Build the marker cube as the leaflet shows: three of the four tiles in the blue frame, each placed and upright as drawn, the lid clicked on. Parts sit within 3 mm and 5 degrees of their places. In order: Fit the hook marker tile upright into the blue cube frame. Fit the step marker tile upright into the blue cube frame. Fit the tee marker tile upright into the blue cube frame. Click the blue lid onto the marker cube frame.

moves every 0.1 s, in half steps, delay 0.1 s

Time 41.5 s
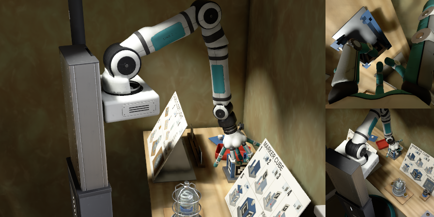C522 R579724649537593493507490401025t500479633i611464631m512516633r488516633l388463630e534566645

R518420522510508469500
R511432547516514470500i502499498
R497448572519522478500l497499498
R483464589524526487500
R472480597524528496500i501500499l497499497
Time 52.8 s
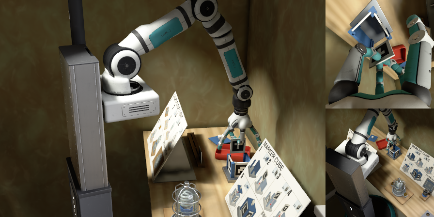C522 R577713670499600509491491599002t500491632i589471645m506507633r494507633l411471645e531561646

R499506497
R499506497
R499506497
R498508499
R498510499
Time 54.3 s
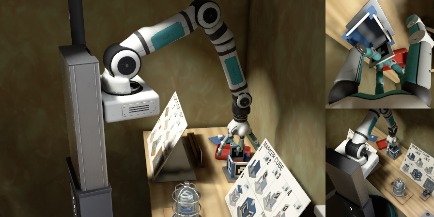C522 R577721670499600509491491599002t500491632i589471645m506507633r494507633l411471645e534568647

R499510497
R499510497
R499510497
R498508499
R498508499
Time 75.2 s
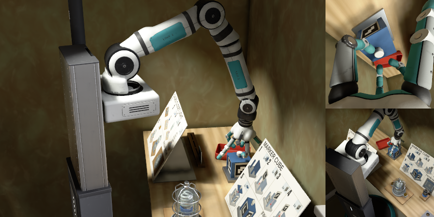C522 R577717660494597522479477595050t500467634i609465632m519527634r481526634l390464632e537566636

R502472492498550510500t500495506i502499498m503505506r497505506
R501480494499556513500t500497503i504499496
R501482494499558511500t500498502
R499486493499558511500t500499500
R500486496499558511500t500501499
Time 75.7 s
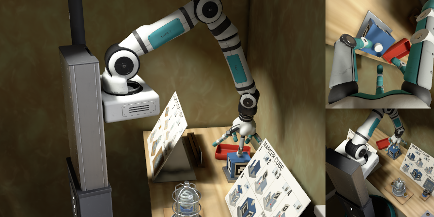C522 R578711659495597524528478593065t500459643i610465632m524533642r476533642l387464629e534560634

R500488496499558511500t500501499
R500490496500558509500
R500490496502558510500
R500490496502558510500
R497492496502558510500
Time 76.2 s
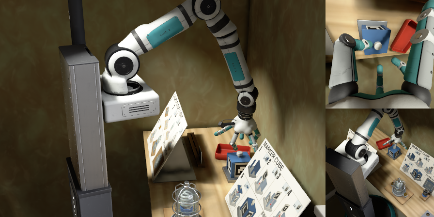C522 R578709658499597525571483569065t500460642i610465632m524533642r476533642l387464629e533557633

R497492496502558510500
R499492497505558509500
R499492497505558509500
R497494496507556510500
R498494499507556510500
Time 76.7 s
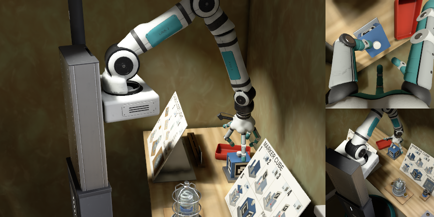C522 R578707658505596527597490521065t500460642i610465632m524533642r476533642l387464629e531555632

R498494499507556510500
R498494499507556510500
R499494497508558511500
R496494498510558511500
R496494498511556510500
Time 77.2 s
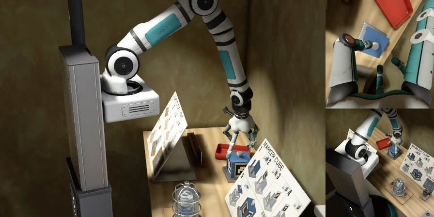C522 R578706658511595529593501462065t500460642i610465632m524533642r476533642l387464629e530553631

R498496499511556510500
R498496499511556510500
R498496499513556510500
R498494499513554510500
R496496498515554511500
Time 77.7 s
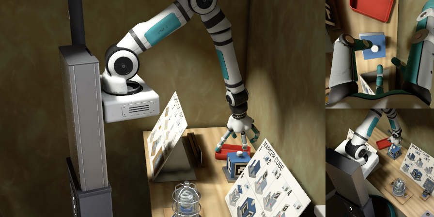C522 R578705658517593531564513424065t500460642i610465632m524533642r476533642l387464629e529552631

R496496500515554511500
R498496499516556512500
R498496499517556510500
R498496499517554510500
R497496501518552513500
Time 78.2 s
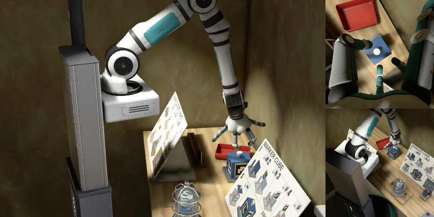C522 R578704658525591534511532406065t500460642i610465632m524533642r476533642l387464629e529551631

R496496500520552514500
R496496500521554512500
R497494501521554512500
R497494501521552512500
R498496499523552513500
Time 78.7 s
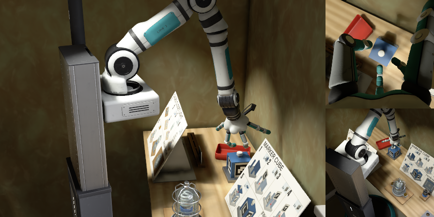C522 R578703659532588536461547421065t500460642i610465632m524533642r476533642l387464629e529551631

R497496501523552513500
R496496500524550514500
R497494501524550514500
R498494499524550514500
R497494501526550515500
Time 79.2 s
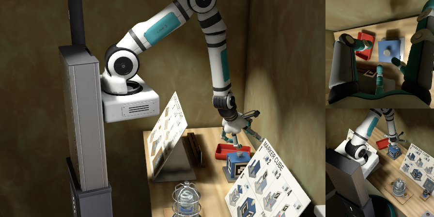C522 R578702659539584538425553460065t500460642i610465632m524533642r476533642l387464629e529551631

R496496500528550515500
R496496500528548515500
R497494501528548515500
R497492501528548515500
R497492501530546516500
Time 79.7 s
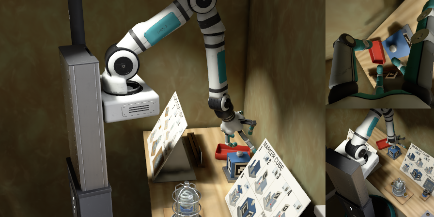C522 R578701660545580540411544512065t500460642i611464631m524533642r476533642l387464629e529551631

R497492501530546516500
R498492499532546517500
R498492499532546517500
R496492498531546519500
R496490500531544519500
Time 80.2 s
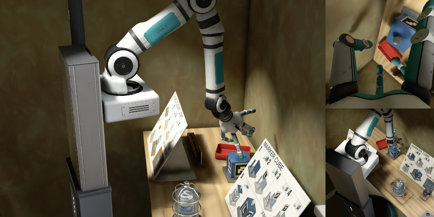C522 R578699660550576542422520559065t500460642i611464631m524533642r476533642l387464629e529551631

R497488501531544519500
R498488499529540518500
R499490497526534515500
R499492497517522510500
hold
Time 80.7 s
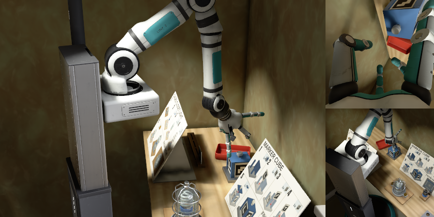C522 R577697661553573542446492583065t500460642i611464631m524533642r476533642l387464629e528550631

hold
hold
hold
R496496498507508503500
R497494496512518508500
R499492497513518510500
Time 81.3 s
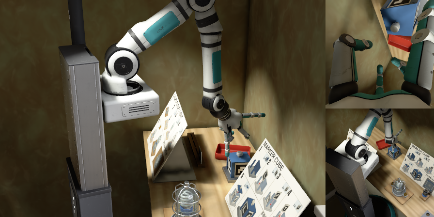C522 R577696661554573542453484587065t500460642i611464631m524533642r476533642l387464629e528550631

R499494497512514508500
R499496497510512507500
R499498497506510505500
hold
R498498499502502501500
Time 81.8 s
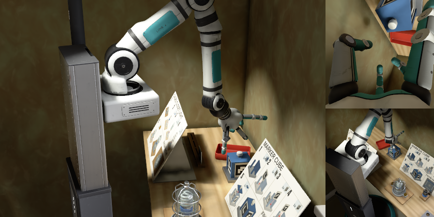C522 R577695660554573542465474590065t500460642i611464631m524533642r476533642l387464629e527549631

hold
hold
hold
Ri503499497
hold
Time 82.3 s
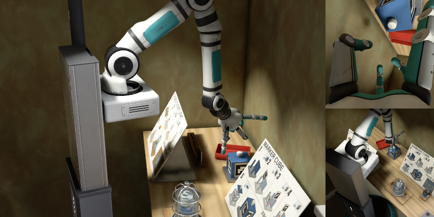C522 R577695660554573542465474590065t500460642i611464631m524533642r476533642l387464629e527549631

hold
hold
hold
hold
hold
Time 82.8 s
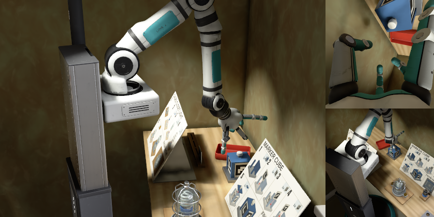C522 R577695660554573542465474590065t500460642i612464630m524533642r476533642l387464629e527549631

done
